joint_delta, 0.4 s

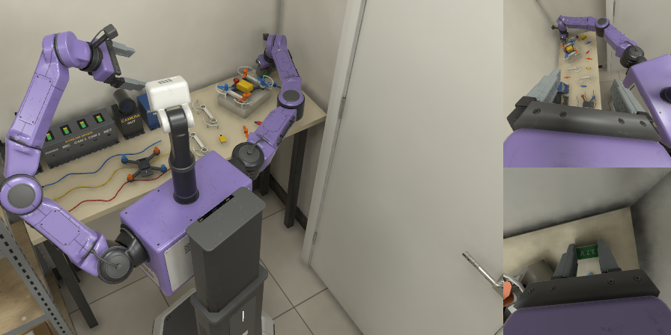R joints 104 81 76 47 77 80 -41, 487 -765 23, 40 -12 -91, -29 -96 0, 39. L joints 146 24 98 74 130 93 -74, 306 -62 512, -6 -78 -63, -86 36 -37, 94. Torso joints 627. Base. Camera -637 470 1318, 46 -48 -75, -71 -71 2

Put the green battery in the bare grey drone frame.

R519500503502478522496490 B500500500
